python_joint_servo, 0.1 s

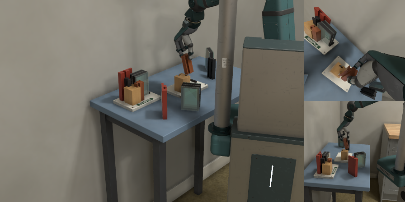R joints -54 3 110 47 -5, 311 364 153, -13 -26 -96, 51 81 -29, 10, tips 15 29 124, 16 63 125, 6 44 63. Torso joints 491. Base. Camera -1336 50 781, 86 24 -44, 26 -96 -2
arm.servo_j([-0.940, 0.049, 1.927, 0.814, -0.086])
arm.gripper.move(0.010)
arm.move_thumb(0.015, 0.029, 0.124)
arm.move_index(0.016, 0.063, 0.125)
arm.move_middle(0.006, 0.044, 0.063)
torso.move(0.491)
base.move(0.000, 0.000, 0.000)

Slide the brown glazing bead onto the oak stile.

arm.servo_j([-0.941, 0.050, 1.943, 0.790, -0.084])
arm.gripper.move(0.000)
arm.move_thumb(0.017, 0.043, 0.120)
arm.move_index(0.018, 0.049, 0.120)
